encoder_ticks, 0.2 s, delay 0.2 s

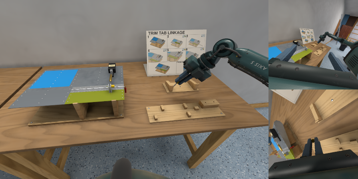R joints 76 60 -68 90 -78 72 47, 541 -264 126, 25 49 -83, -27 -79 -55, 10. L joints 2 38 59 134 -58 85 -18, 297 298 316, 57 -82 -7, -82 -58 1, 110. Torso joints 350. Base. Head -5 40. Camera 114 -7 447, 76 -7 -64, -9 -100 0
2913,2731,1274,3074,1162,2868,2581,10,2066,2486,2717,3575,1384,3010,1849,110,350,0,0,2048,1992,2502

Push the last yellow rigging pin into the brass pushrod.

2864,2578,1317,2968,1270,2756,2706,0,2066,2485,2717,3575,1384,3010,1849,110,350,0,0,2048,1992,2502
